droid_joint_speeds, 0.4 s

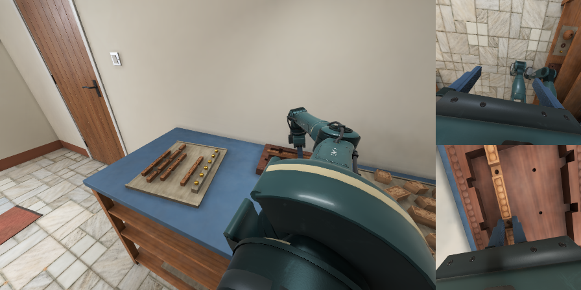R joints 107 102 -109 40 -106 92 110, 73 -816 52, -29 -3 -96, -14 99 1, 18. L joints 87 77 -72 137 101 -101 61, 300 280 148, 1 1 -100, 0 -100 -1, 110. Torso joints 297. Base. Head -57 30. Camera 78 -76 471, 47 -73 -50, -84 -54 0

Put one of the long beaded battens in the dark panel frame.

[0.04, 0.01, -0.18, -0.04, 0.18, -0.13, -0.03, 0.92, 0.00, 0.00, 0.00, 0.00, 0.00, 0.00, 0.00, 0.00, 0.000, 0.000, 0.000, 0.000, 0.00, 0.00]
